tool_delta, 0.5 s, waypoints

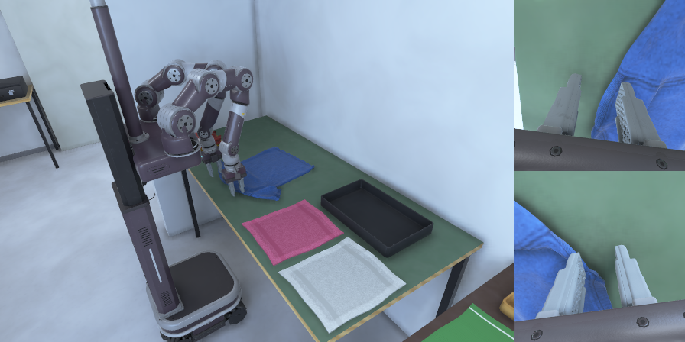R -147 816 1184, 4 100 4, -88 6 -46, 34. L -263 816 1359, 8 100 0, 88 -7 48, 39. Base. Camera 1629, -4 52 85, 100 7 0

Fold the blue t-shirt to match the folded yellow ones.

R536463416496502499536 L547537412506503500532 B500500500
